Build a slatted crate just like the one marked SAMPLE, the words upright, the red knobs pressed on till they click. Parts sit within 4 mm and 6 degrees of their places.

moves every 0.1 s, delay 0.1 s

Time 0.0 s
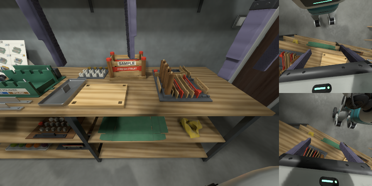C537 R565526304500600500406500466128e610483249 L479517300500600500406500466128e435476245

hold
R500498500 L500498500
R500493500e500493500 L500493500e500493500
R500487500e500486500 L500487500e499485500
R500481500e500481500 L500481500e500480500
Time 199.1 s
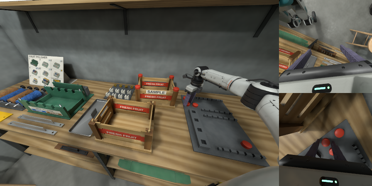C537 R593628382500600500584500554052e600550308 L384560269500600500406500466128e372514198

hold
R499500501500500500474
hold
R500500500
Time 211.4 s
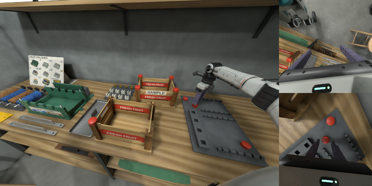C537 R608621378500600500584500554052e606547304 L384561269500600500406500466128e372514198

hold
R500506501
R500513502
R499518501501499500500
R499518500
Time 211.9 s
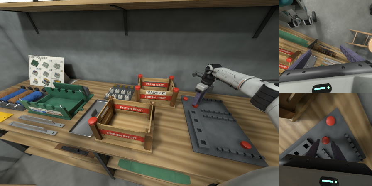C537 R607624379500600500584500554052e606549304 L384561269500600500406500466128e372514198

R500513500
R500508501
hold
R500501500
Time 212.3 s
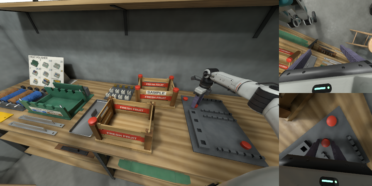C537 R607630379500600501584500555052e605551304 L384561269500600500406500466128e372514198

R500500499500500500474
hold
hold
hold
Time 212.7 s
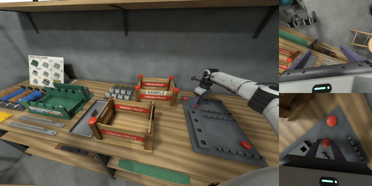C537 R607630379500600501584500555052e605551304 L384561269500600500406500466128e372514198

hold
hold
hold
hold
R500493500
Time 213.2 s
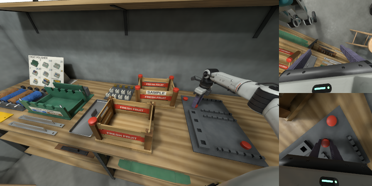C537 R607630379500600501584500555037e605551304 L384561269500600500406500466128e372514198

R500485500
R500479500e503488501
R498475500
R490470497
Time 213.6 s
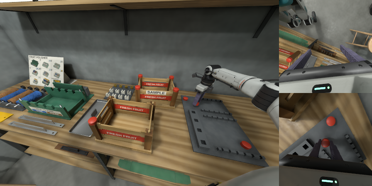C537 R607621379500600501584500555037e607546304 L384561269500600500406500466128e372514198

R481466493
R472465489
R465466487
R462467486
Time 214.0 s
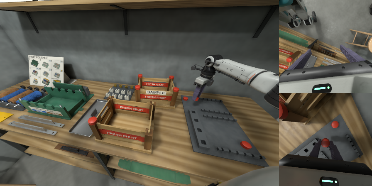C537 R595605375500600501584499555037e611541300 L384561269500600500406500466128e372514198

R462467486
R462467486
R462467486
R462468486
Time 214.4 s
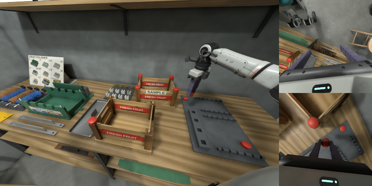C537 R579590369500600501584499555037e610537301 L384561269500600500406500466128e372514198

R461472485
R457484484
R453496483
R451502482
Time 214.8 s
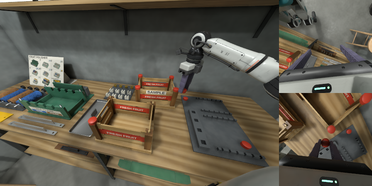C537 R560583361501600501584499554037e605535305 L384561269500600500406500466128e372514198

R451502482e483496512
R451502482e482495512
R452502483
R454502483
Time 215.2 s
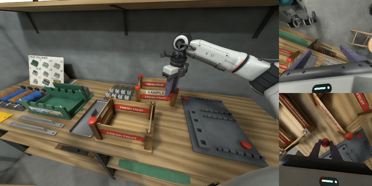C537 R538584354501600501584499555037e597534310 L384561269500600500406500466128e372514198

R458502484
R465501487
R472501490
R481501493
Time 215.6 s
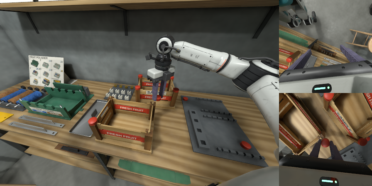C537 R522585348500600501584499555037e588534315 L384562269500600500406500466128e372514198

R489501496
R495500498
R499500500
hold
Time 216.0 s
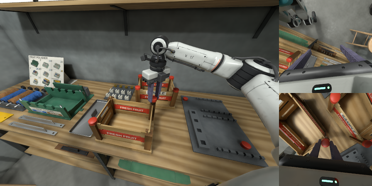C537 R519585346500600501584500555037e586534316 L384561269500600500406500466128e372514198

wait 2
R500507501
R500513502
R501514501
R500512500
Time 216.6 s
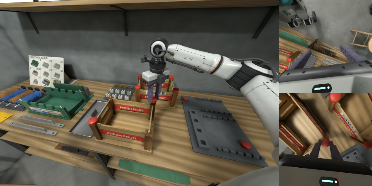C537 R519589347500600500584500555037e586536315 L384561269500600500406500466128e372514197

R500512500
R500513501
R500513500
R501516500
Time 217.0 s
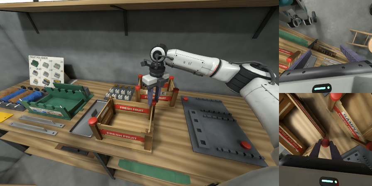C537 R519592348500600501584500555037e587538316 L384562269500600500406500466128e372514198

R501515500
hold
hold
R501508500
R501503500
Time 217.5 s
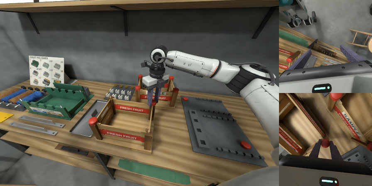C537 R519593347499600501584500555037e587538316 L384562269500600500406500466128e372514198

R501500500
R501497500
hold
hold
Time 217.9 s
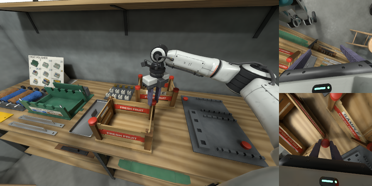C537 R519593347499600501584500555037e587538315 L384561269500600500406500466128e372514197

R500498500
hold
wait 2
R500501499
R500503499500500499515
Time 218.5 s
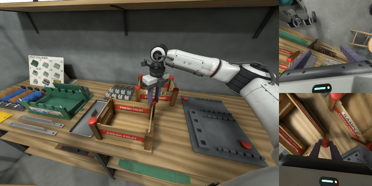C537 R519592347500600501584500555037e587538315 L384561269500600500406500466128e372514198

hold
hold
hold
hold
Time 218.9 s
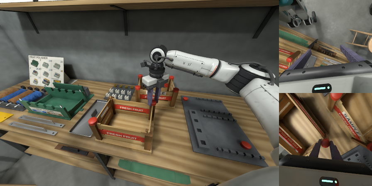C537 R519593347500600501584500555051e586538315 L384561269500600500406500466128e372514198

hold
hold
hold
R500492500
R501482500
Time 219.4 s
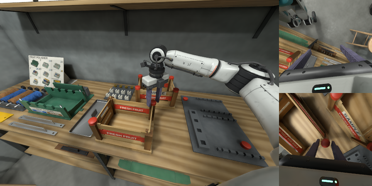C537 R519592347500600500584499555052e586537316 L384561269500600500406500466128e372514197

R504475499
R511476496
R527491490
R542507485e541504480
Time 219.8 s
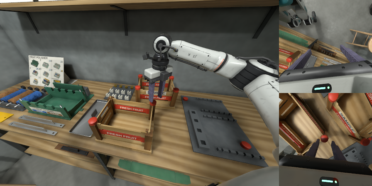C537 R525583345500600501584499555052e591534313 L384562269500600500406500466128e372514198

R550515483499501500500e546507474
R550516483e543507471
R549516482
R549516482
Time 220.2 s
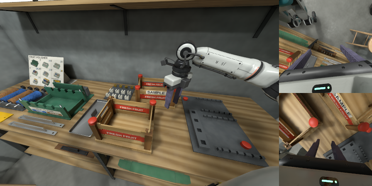C537 R547590337500600501584500554052e611537300 L384561269500600500406500466128e372514198

R549516483
R549516483
R549516483
R549516483
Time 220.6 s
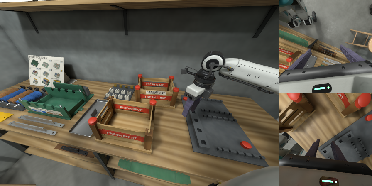C537 R569597329500600500584500554052e626540281 L384561269500600500406500466128e372514198

R549516483
R549516482
R549516482
R549516483e510500458
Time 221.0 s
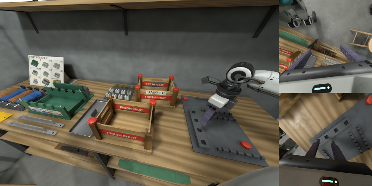C537 R591604321500600500584500554052e634540260 L384561269500600500406500466128e372514198

R549516483e506501460
R549516483
R549516482
R549515483
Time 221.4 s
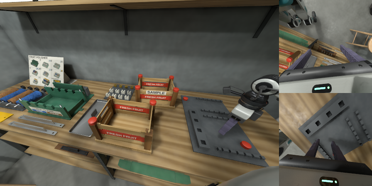C537 R613612314500600500584500554052e636539242 L384561269500600500406500466128e372514198

R547515484e499501474
R544514485
R537512487
R530510489
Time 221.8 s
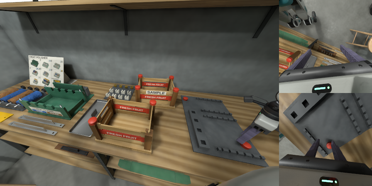C537 R632618307500600500584500554052e635539233 L384561269500600500406500466128e372514198

R520507493
R512504496
R506501499
hold
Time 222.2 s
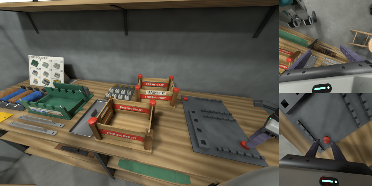C537 R638620305500600500584500554052e635539231 L384561269500600500406500466128e372514198

R500500500
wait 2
R500506501
R501513502
R501518502
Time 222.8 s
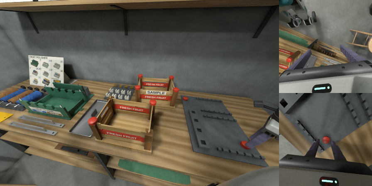C537 R638622305500600500584500554052e635539232 L384561269500600500406500466128e372514198

R500519501e501505505
R500515500
R500509500
R500504500
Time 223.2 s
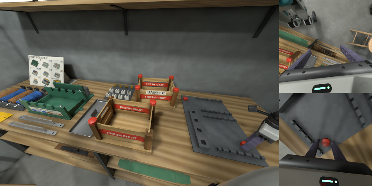C537 R639629305500600500584500554052e635540234 L384561269500600500406500466128e372514198

hold
hold
R500500500500500500474
hold
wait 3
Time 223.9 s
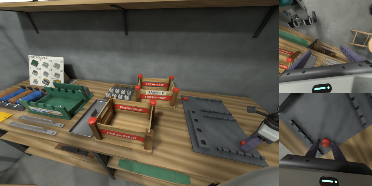C537 R639630305500600500584500554042e635540234 L384561269500600500406500466128e372514198

hold
hold
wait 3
R500492500
R498483500
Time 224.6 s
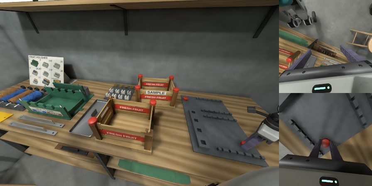C537 R639628306500600500584500554037e635540233 L384561269500600500406500466128e372514198

R489479501
R477479504
R463481506e501502504
R452483508
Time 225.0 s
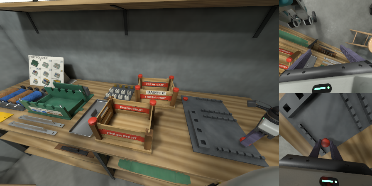C537 R629619307501600500584499554037e635539233 L384561269500600500406500466128e372514198

R448484509
R447485508
R448485508e501504525
R448485508e500505530
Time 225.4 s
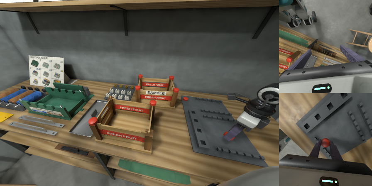C537 R606612311501600500584499554037e636539242 L384561269500600500406500466128e372514198

R448484508e498503536
R448484508e496503541
R448485508
R448485508
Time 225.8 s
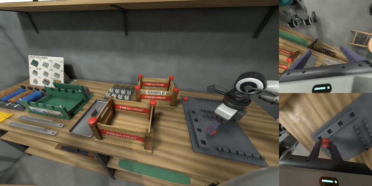C537 R582605314501600500584499554037e634540260 L384561269500600500406500466128e372514198

R447485508
R447485506
R448484502
R448484498
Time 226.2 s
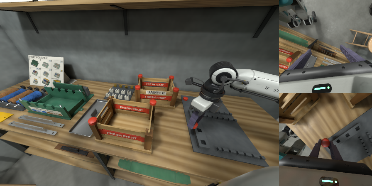C537 R559598317501600500584499554037e625540283 L384561269500600500406500466128e372514198

R448484492
R449485487e466492540
R450485485e463489537
R450485484e458488535
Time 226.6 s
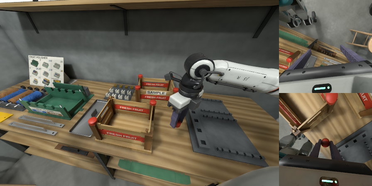C537 R536591312501600500584499554037e609537302 L384561269500600500406500466128e372514198

R452485484e456489531
R454486485e457489526
R461490487e461490519
R469495490e470493513
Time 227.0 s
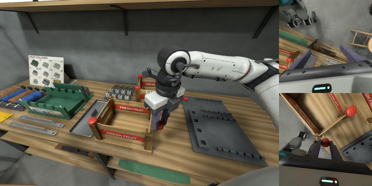C537 R516585305501600500584499554037e589531314 L384561269500600500406500466128e372514198

R479498493e480497508
R487499496e489497504
R494500498
hold
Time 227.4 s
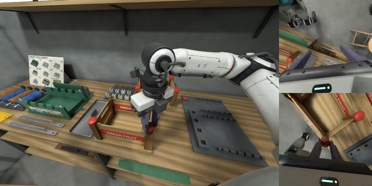C537 R510584303500600500584500554037e582530316 L384561269500600500406500466128e372514198

hold
hold
hold
R500507500
R501513500500499500500
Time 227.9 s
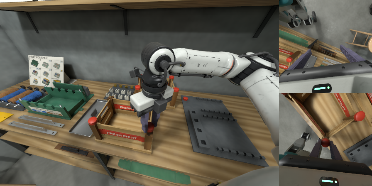C537 R510586303500600500584500554037e583530316 L384561269500600500406500466128e372514198

R501514500
R500512500
R500511499
R500511500
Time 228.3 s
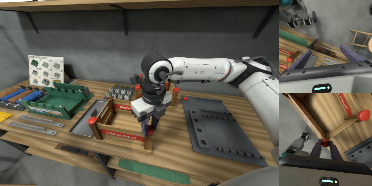C537 R510591303500600500584500555037e583533316 L384561269500600500406500466128e372514198

R500510500
R501513500
R501513500
R501512500499500500500
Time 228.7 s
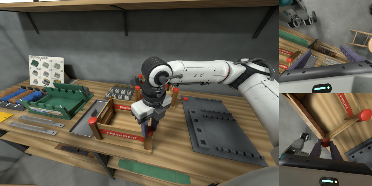C537 R510593303500600501584500555037e583534317 L384561269500600500406500466128e372514198

hold
hold
R500506500
R500502500
R500499500
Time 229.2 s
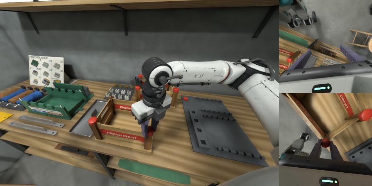C537 R510592303500600500584500555037e583534316 L384561269500600500406500466128e372514198

R500497500
hold
R500498500
hold
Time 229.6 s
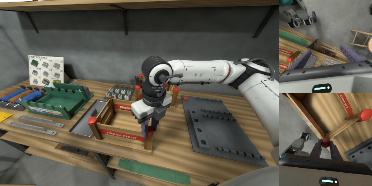C537 R510592303500600500584500555037e583534316 L384561269500600500406500466128e372514198

hold
hold
R500493500
R500489500
R500496500
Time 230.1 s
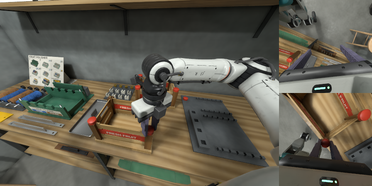C537 R510589303500600500584500555037e583532316 L384561269500600500406500466128e372514198

R500507500
R500512500
R500511500
R500510500
